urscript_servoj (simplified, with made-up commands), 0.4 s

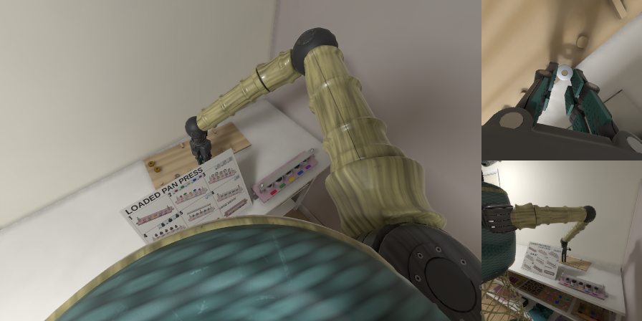R joints 96 23 49 96 -89 -51 -61, 717 -55 54, 1 0 -100, -73 -68 -1, 23. Torso joints 834. Base. Head -20 54. Camera 118 -24 853, 55 -20 -81, -34 -94 0
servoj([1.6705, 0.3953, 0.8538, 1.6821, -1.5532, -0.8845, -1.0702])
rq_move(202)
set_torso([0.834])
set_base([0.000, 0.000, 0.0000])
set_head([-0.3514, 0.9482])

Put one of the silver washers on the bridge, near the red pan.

servoj([1.7444, 0.5666, 0.7999, 1.8166, -1.5891, -0.8830, -0.9965])
rq_move(224)
set_torso([0.836])
set_head([-0.3527, 0.9471])
